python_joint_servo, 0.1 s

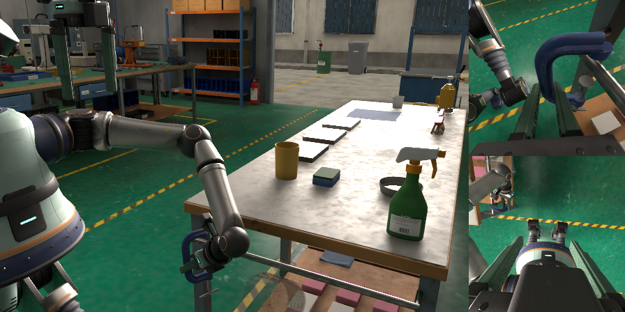R joints 160 -12 -133 46 -7 111 -135, 347 26 1199, 0 0 -100, 0 -100 0, 80. L joints 87 29 -128 71 119 -99 15, 337 286 699, -73 22 -64, 31 95 -3, 21. Torso joints 218. Camera 894 -442 1297, -47 82 -31, 87 50 0
right.servo_j([2.788, -0.212, -2.326, 0.810, -0.125, 1.934, -2.356])
right.gripper.move(0.080)
left.servo_j([1.519, 0.503, -2.240, 1.233, 2.077, -1.736, 0.265])
left.gripper.move(0.021)
torso.move(0.218)

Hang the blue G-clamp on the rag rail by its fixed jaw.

right.servo_j([2.790, -0.209, -2.325, 0.819, -0.125, 1.929, -2.355])
left.servo_j([1.506, 0.507, -2.250, 1.162, 2.056, -1.754, 0.199])
left.gripper.move(0.001)
torso.move(0.219)
